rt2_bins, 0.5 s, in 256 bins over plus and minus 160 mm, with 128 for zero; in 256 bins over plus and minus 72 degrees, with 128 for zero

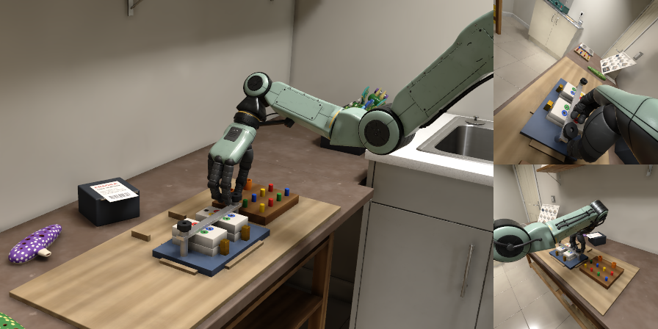R 620 240 907, 0 0 -100, -24 97 0, 42, tips 12 26 148, 30 87 150, 8 88 149, -13 48 79. Base. Camera -460 1140 1477, 71 -62 -33, -64 -76 5

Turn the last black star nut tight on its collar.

0 128 127 128 128 128 128 156 131 133 128 128 128 128 128 128 128 128 128 128 128 128 128
